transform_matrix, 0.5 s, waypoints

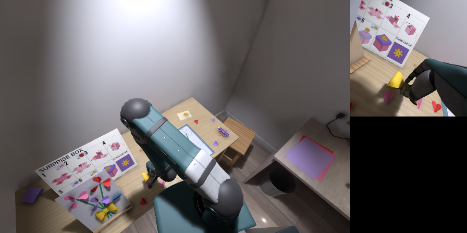R 319 218 99, -8 25 -97, 96 28 0, 8, tips 16 31 124, 15 63 125, 7 44 67. Base. Camera 13 152 974, 61 -17 -78, -28 -96 0
matrix: -0.272 0.959 -0.075 0.319 0.927 0.282 0.247 0.218 0.258 -0.003 -0.966 0.099; gripper: 0.008; thumb: 0.016 0.031 0.124; index: 0.015 0.063 0.125; middle: 0.007 0.044 0.067
base: 0.000 0.000 0.000

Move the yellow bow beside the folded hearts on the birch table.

matrix: -0.433 0.901 -0.018 0.392 0.899 0.433 0.061 0.215 0.063 0.010 -0.998 0.063; gripper: 0.000; thumb: 0.015 0.035 0.123; index: 0.015 0.059 0.124
